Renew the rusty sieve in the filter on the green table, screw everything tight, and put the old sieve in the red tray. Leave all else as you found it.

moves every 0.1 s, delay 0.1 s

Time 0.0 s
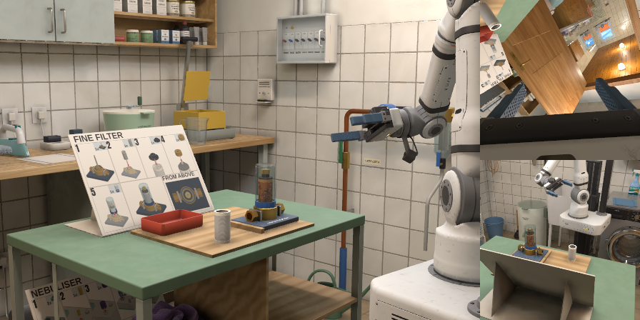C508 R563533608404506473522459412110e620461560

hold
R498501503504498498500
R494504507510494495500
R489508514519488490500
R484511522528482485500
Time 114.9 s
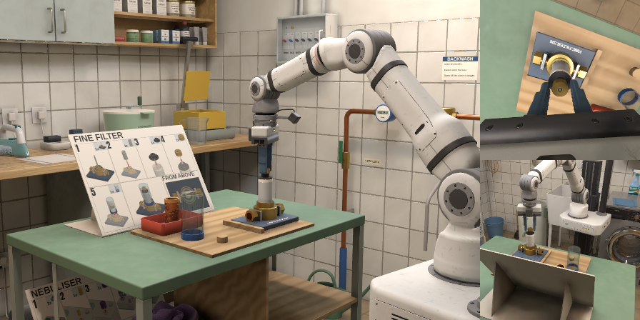C508 R521570672500600500472500404032e577488602

R500499500500437500500
R500500500499436500500
R500500500499436500500
R500500500499437500500
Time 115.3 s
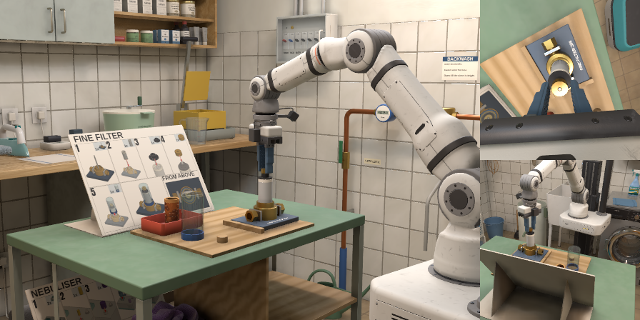C508 R521570672500600500554500416032e577488601

R500499500500437500500
R501499500500436500500
R501500500500436500500
R500500500500436499500
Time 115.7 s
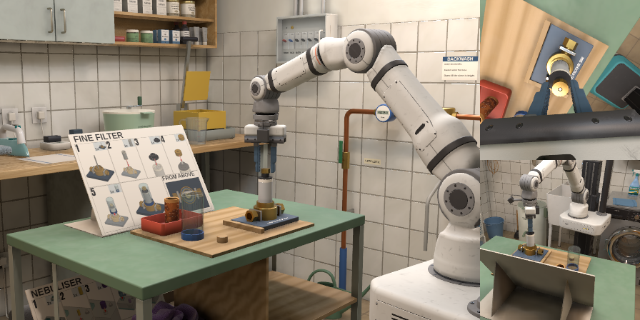C508 R521570672499600500599501488032e578488601

R500500500500437499500
R500500499500437499500
R501500500499436500500
R500499500499436500500
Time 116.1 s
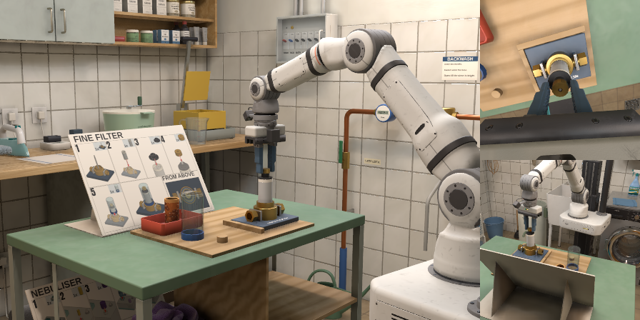C508 R521570672500600500573500569032e577488601

R500500500499436500500
R500500500500437500500
R500500500500437500500
R500499500500436500500
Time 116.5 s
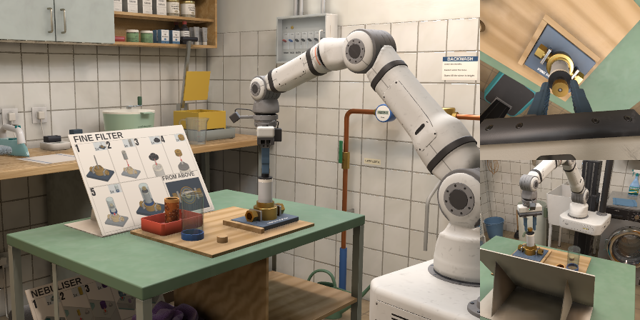C508 R521570673500600500493500600032e577488602

R500500499500436500500
R500500499500436500500
R500499500500437500500
R500499500500437499500
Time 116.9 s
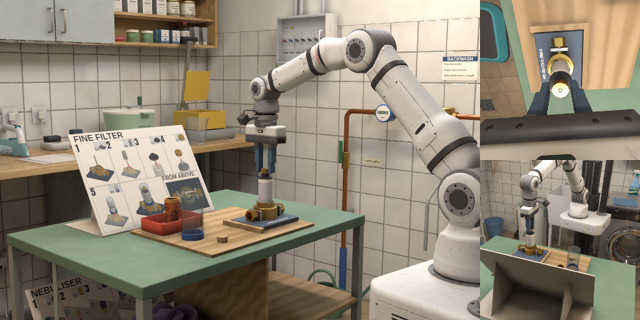C508 R521570672499600500418500558032e578488601

R500500500500436499500
R500500500500449500468
R500500500500473500500
hold
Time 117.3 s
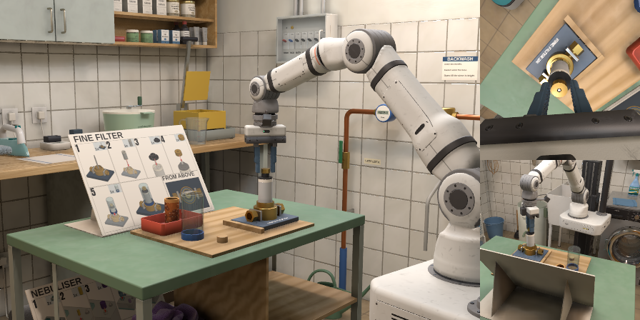C508 R521570672500600500401500485030e577488601

hold
hold
hold
R500500500500513500500
R500500500500537500500
